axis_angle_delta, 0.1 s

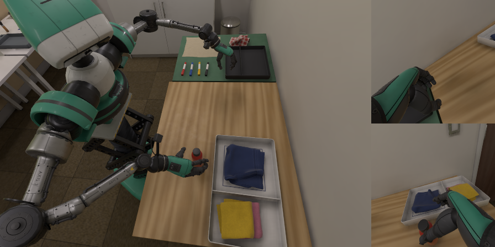R 446 -182 178, 33 68 -65, 90 -44 0, 94, tips 15 -8 124, 21 100 126, 4 102 125, -12 102 122, -28 101 104. L 555 372 176, 7 -14 -99, -100 4 -8, 39, tips 15 -20 124, 21 -74 125, 4 -74 126, -13 -75 122, -27 -76 110. Base. Camera 530 -493 876, -17 55 -82, 98 15 -10

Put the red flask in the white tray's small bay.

right position: -0.6 0.3 -1.9; rotation: 0.90 -0.44 0.09 1.1; gripper: 8.9; thumb: 0.0 0.3 0.1; index: 0.0 0.2 0.0; middle: 0.0 0.0 0.0; ring: 0.0 0.0 0.0; little: 0.0 0.2 0.0
left position: 0.0 0.0 0.0; thumb: 0.0 0.1 0.0; index: 0.0 0.1 0.0; middle: 0.0 0.1 0.0; ring: 0.0 0.0 0.0; little: 0.0 0.0 0.0
base: 0.0 0.0 0.0
